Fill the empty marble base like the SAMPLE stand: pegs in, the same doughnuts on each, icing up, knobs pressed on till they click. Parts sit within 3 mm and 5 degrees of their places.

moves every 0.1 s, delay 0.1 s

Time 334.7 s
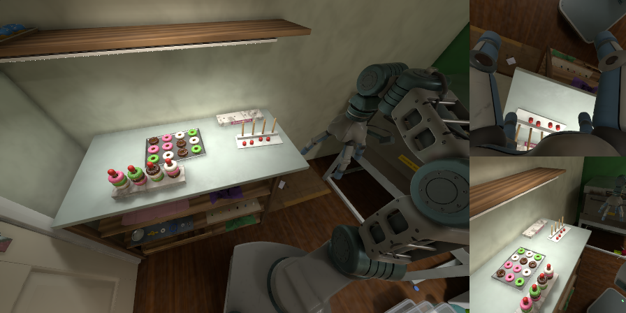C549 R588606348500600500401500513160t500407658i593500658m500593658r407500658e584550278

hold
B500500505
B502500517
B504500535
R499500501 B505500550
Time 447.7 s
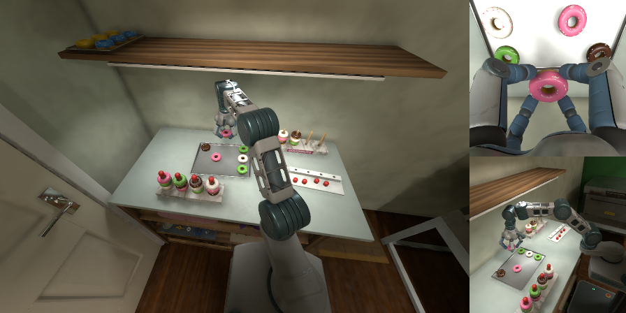C549 R492639419498599515437487576051t500466657i535500657m500536657r465500657e518571342

R554493517
R554493515501501499500
R554494514
R554495512
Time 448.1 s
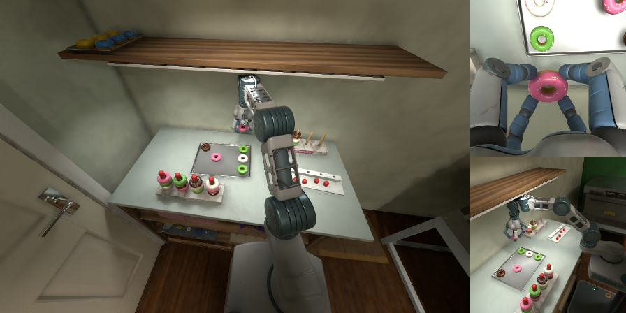C549 R515636427500599516438487577051t500466657i535500657m500536657r465500656e530571345

R555495511501501499500
R556495510502501499500
R556495508
R556496506501500499500
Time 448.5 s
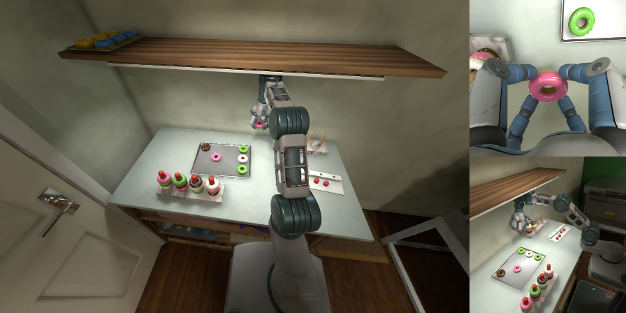C549 R539634432501598518438486577051t500466657i535500657m500536657r465500656e542572348

R556496504501501498500
R555496502
R556497500501501499500
R557499498501501498500
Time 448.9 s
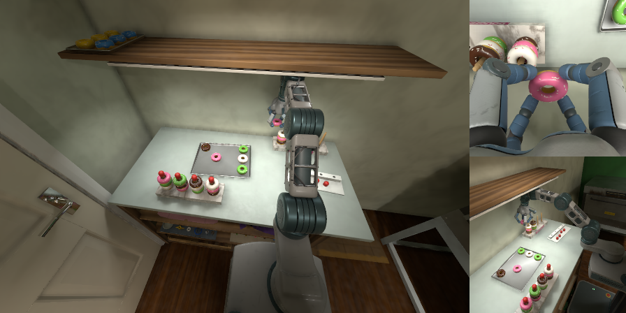C549 R563632434502598519438486578050t500466657i535500657m500535657r465500656e554575350

R556499495
R555499493501500498500
R556501490501501498500
R554503488501501498500
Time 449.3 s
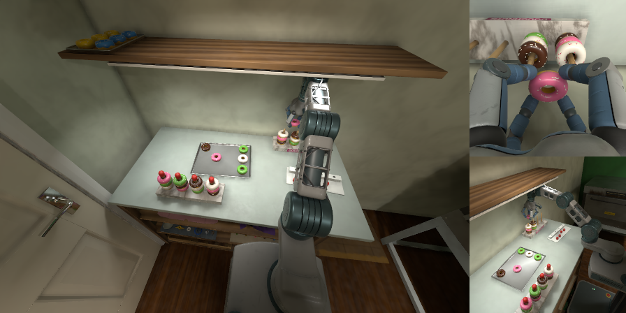C549 R587632432505598520439487578050t500466657i535500657m500535657r466500656e567577349

R548505487501501498500
R537507488
R524508491
R511506496500500499500
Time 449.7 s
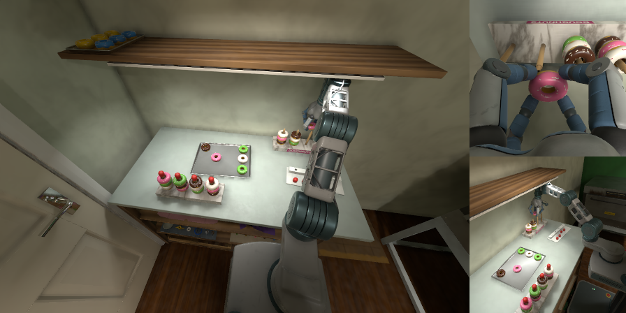C549 R607634427507597521439487579050t500466657i535500657m500535657r466500656e576576346

hold
R499500500
hold
R500501500
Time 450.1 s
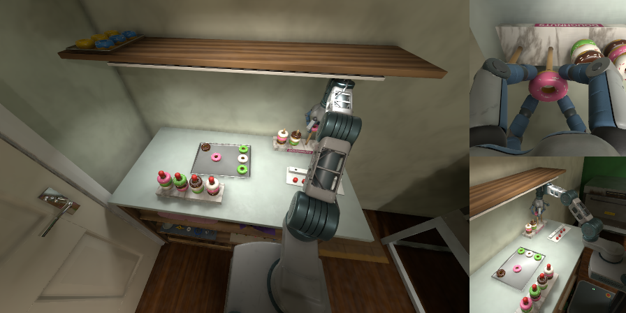C549 R610636426508597521439488578050t500466657i535500657m500535657r466500656e578576345

R499507500
R499515500
R500522500499500501500
R500527500498500502500
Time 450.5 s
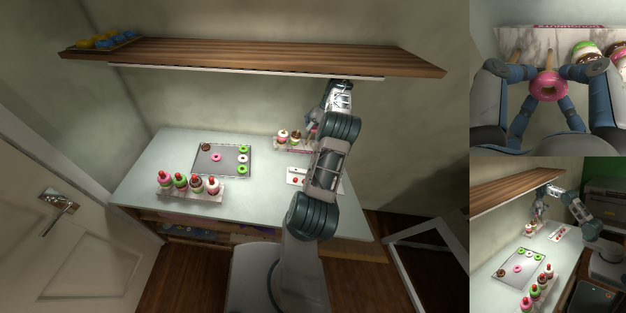C549 R610639426508597521439488579050t500466657i535500657m500535657r466500656e577576345

R501535501496500504500
R501539501495500505500
R501537501496500504500
R500530500497500503500
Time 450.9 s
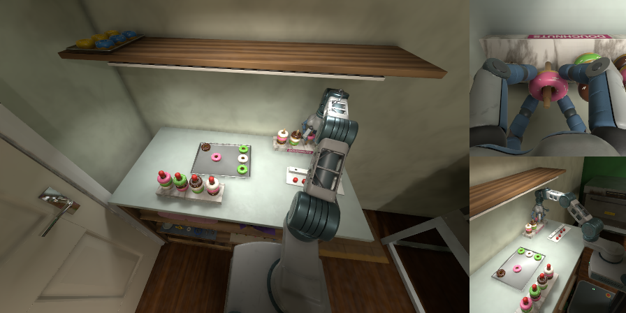C549 R610651426504599517440489579050t500466657i535500657m500535657r466500656e581583349

R500521500
R501515500
R501508500i494499499r505499499
hold
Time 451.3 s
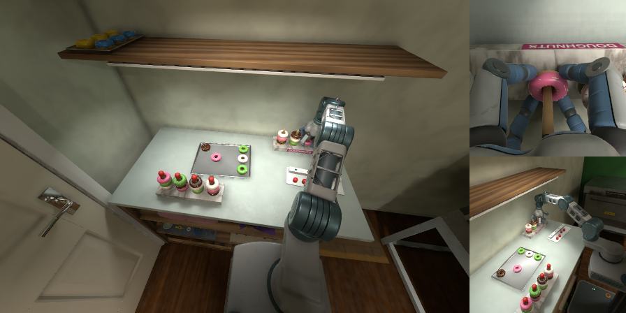C549 R610664426500599513440490580050t500466657i535500657m500535657r466500656e583589351

hold
hold
R500500500t500502499i497500499m500497499r503500499
R500501500t500501500i500500499m500499500r500500499
Rt500498500i502500500m500502500r498500500
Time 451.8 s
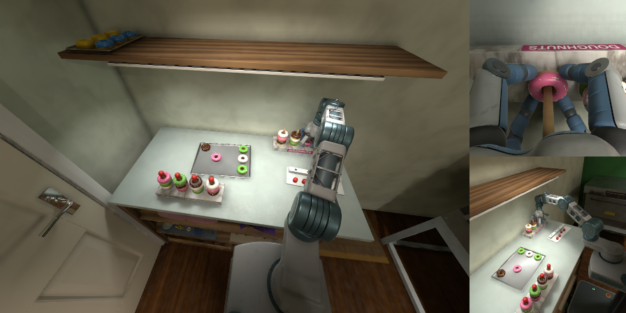C549 R610664426501599513440490580051t500466657i535500657m500536657r465500657e583589351

R500498500t500496500i504500500m500504500r496500500
R499486500501500499500t500488500i511500500m500511500r489500500
R499471499503500498500t500485500i515500500m500515500r485500500
R499458499504500496500m500511500r488500500
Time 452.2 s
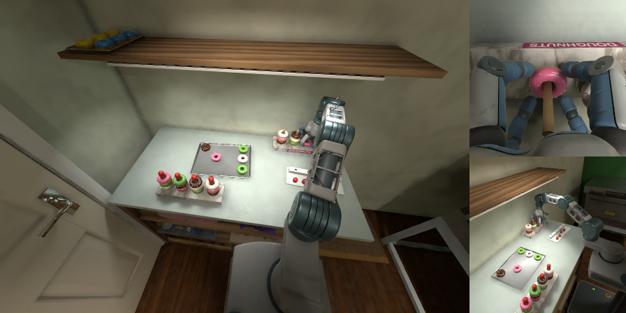C549 R610661426501599514440489579067t500457657i542500657m500543657r458500657e582588351

R499452499505500495500t500494500i506500500
R497458496504499496500r498500501
R494467490502499497500r499500501
R487476479501498498500
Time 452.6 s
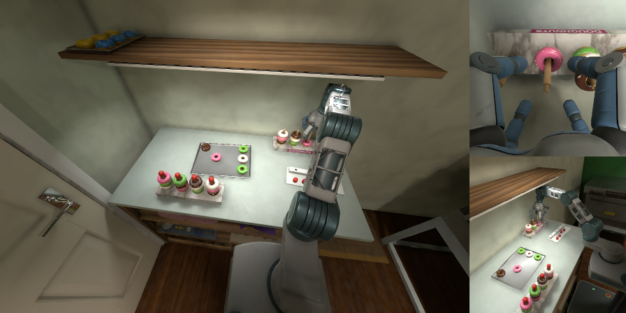C549 R610642425507598521439488578083t500449657i551500657m500551657r449500657e578576345

R477481470500498499500
R467486465499497500500
R460492467499497501500e469472470
R454499475499496501500e468479475
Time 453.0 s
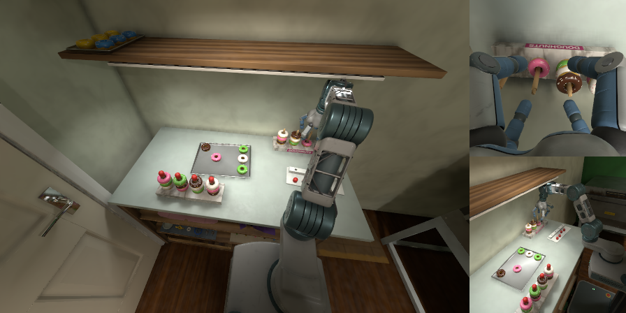C549 R599635412508597522436488576083t500449657i551500657m500551657r448500658e569562333

R449503482499496501500e471486481
R448506490499497501500e474492488
R447507496499497501500
R445507502499496501500
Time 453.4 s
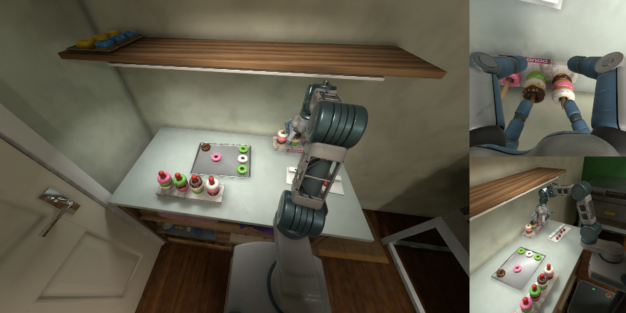C549 R577636406505597522432487573083t500449657i551500657m500551657r449500658e556555324

R446507504499496502500
R447506506499497502500
R447505507500497501500
R447504508500496501500
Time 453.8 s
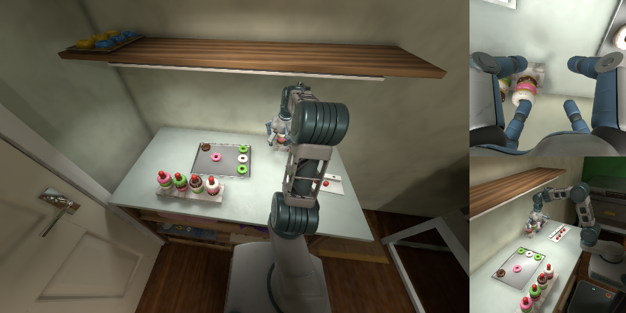C549 R554639407503598521429487569083t500449657i551500657m500551657r449500658e547555324

R447504508500496502500
R447504509500496502500
R447503509500496501500
R446502509500496501500
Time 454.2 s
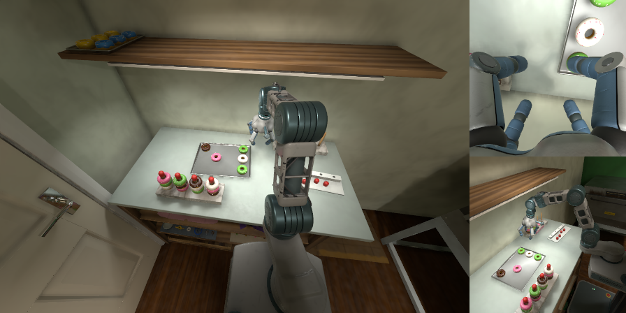C549 R531641411500598521425486565083t500449657i551500657m500551657r449500658e538557327

R447501509500497501500
R447501508500497501500
R447501508500496501500
R447501508500496501500
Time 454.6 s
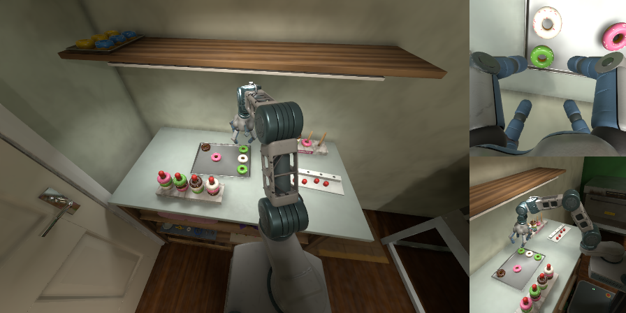C549 R508642414498598521422485561083t500449657i551500657m500551657r449500658e527560332

R447501508500496501500
R447502507500496501500
R447503507500497501500
R447505507500497501500
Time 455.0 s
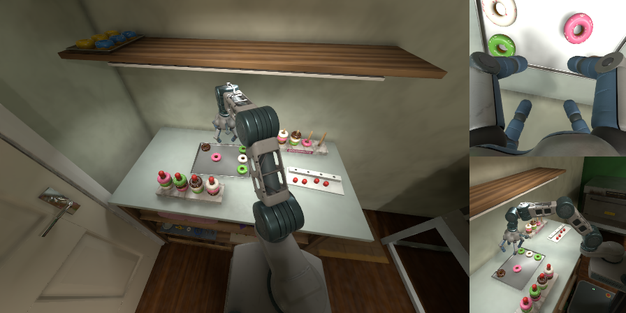C549 R485642418495598520419485557083t500449657i551500657m500551657r449500658e516567338

R448508506500496501500
R451514505500496501500
R458519504500497501500
R472522503500498500500
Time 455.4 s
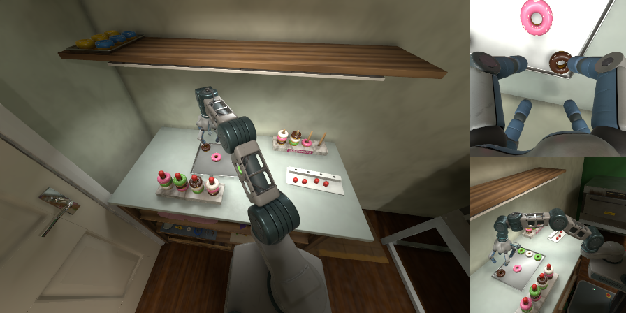C549 R463647420494598518417485553083t500449657i551500657m500551657r449500658e502580343

R485521503501498500500
R494513502
hold
hold
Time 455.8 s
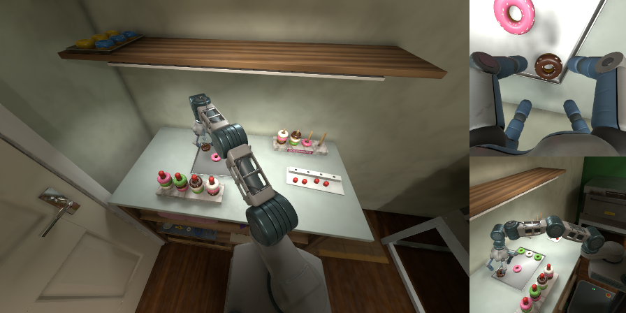C549 R457654420493598519415485551083t500449657i551500657m500551657r449500658e496588345

hold
hold
hold
R499511503t500505501i496500501m500495501r505500500
R497523505
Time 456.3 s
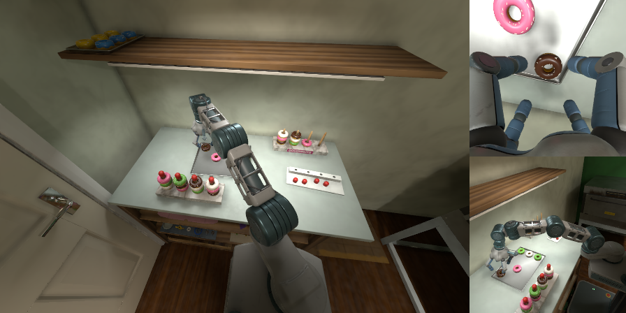C549 R457654420493598519415484551083t500449657i551500657m500551657r449500658e497588345

R497532506t500505500i495500500r505500500
R497532506t500506500i495500500m500495500r505500500
R499527504t500506500i494500500m500494500r505500500
R499520501t500505500i495500500m500494500r505500500
